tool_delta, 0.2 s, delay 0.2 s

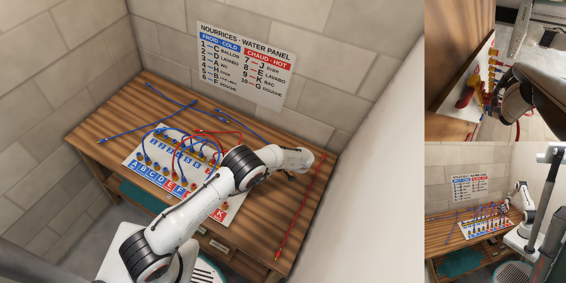R 88 1039 624, -68 45 59, -66 -2 -75, 1, tips 24 50 155, 26 80 157, 9 64 89, -14 61 79, -31 59 72. Base. Camera 1124, 0 80 59, 100 0 0

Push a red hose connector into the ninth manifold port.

R511499506497500508499t503524486i505477485m500500500r500500500l501500500 B500500500
